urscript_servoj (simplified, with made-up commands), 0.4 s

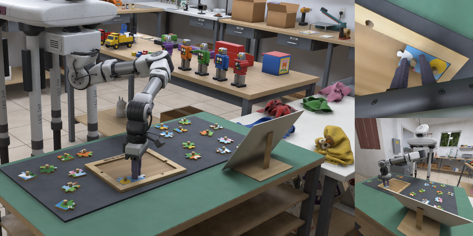R joints -21 107 104 92 73 76 -93, 748 -215 34, 0 0 -100, 45 -89 0, 21. Torso joints 619. Base. Camera 1732 -1289 750, -57 75 -33, 78 62 5
servoj([-0.3682, 1.8645, 1.8190, 1.6002, 1.2744, 1.3276, -1.6208])
rq_move(206)
set_torso([0.619])
set_base([0.000, 0.000, 0.0000])

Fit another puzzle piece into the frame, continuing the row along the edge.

servoj([-0.3752, 1.8837, 1.8014, 1.5994, 1.2551, 1.3455, -1.6180])
rq_move(179)
